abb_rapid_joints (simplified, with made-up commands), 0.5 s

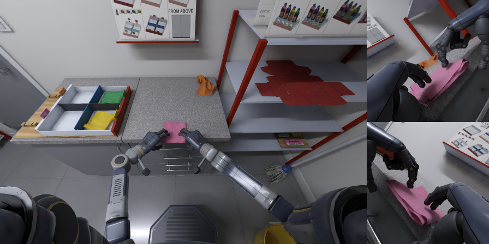R joints 76 28 -119 90 -7 0 31, 479 -8 2, 49 41 -77, 59 50 64, 67, tips 15 5 125, 24 87 126, 6 86 126, -9 41 66, -21 39 60. L joints 33 -8 -17 88 81 -54 -94, 476 106 0, 52 -43 -74, -57 47 -67, 66, tips 15 -6 124, 24 -87 125, 6 -86 125, -10 -41 66, -21 -39 59. Torso joints 652. Base. Head 0 52. Camera 108 0 636, 61 0 -79, 0 -100 0
T_ROB_R: MoveAbsJ [76.4,27.7,-119.4,90.0,-6.9,-0.1,31.3], v10, fine, tool0;
T_ROB_R: g_MoveTo 66.5;
T_ROB_R: Set_thumb [15.1,4.8,124.8];
T_ROB_R: Set_index [23.6,86.6,125.7];
T_ROB_R: Set_middle [6.4,86.1,125.5];
T_ROB_R: Set_ring [-9.5,40.7,65.8];
T_ROB_R: Set_little [-21.1,39.1,59.7];
T_ROB_L: MoveAbsJ [32.6,-8.3,-17.3,88.3,81.4,-53.9,-94.3], v10, fine, tool0;
T_ROB_L: g_MoveTo 65.5;
T_ROB_L: Set_thumb [15.1,-6.2,124.5];
T_ROB_L: Set_index [23.5,-87.0,125.1];
T_ROB_L: Set_middle [6.4,-86.4,125.2];
T_ROB_L: Set_ring [-9.7,-40.7,66.0];
T_ROB_L: Set_little [-20.8,-39.1,59.3];
Set_torso [651.6];
Set_base [0.0,0.0,0.0];
Set_head [0.0,52.0];

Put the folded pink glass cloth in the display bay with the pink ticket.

T_ROB_R: MoveAbsJ [73.7,27.6,-117.0,89.1,-6.6,-0.5,31.6], v30, fine, tool0;
T_ROB_R: g_MoveTo 55.2;
T_ROB_R: Set_thumb [14.7,11.5,124.4];
T_ROB_R: Set_index [23.6,83.2,125.7];
T_ROB_R: Set_middle [6.4,82.8,125.0];
T_ROB_R: Set_ring [-9.5,40.7,65.0];
T_ROB_R: Set_little [-20.8,39.1,59.1];
T_ROB_L: MoveAbsJ [32.1,-7.4,-18.0,87.8,81.5,-52.7,-93.8], v20, fine, tool0;
T_ROB_L: g_MoveTo 59.8;
T_ROB_L: Set_thumb [15.2,-9.6,124.0];
T_ROB_L: Set_index [23.5,-84.2,125.1];
T_ROB_L: Set_middle [6.3,-84.6,125.6];
T_ROB_L: Set_ring [-9.7,-40.2,66.4];
T_ROB_L: Set_little [-21.3,-39.1,59.9];
Set_base [0.1,0.0,0.0];
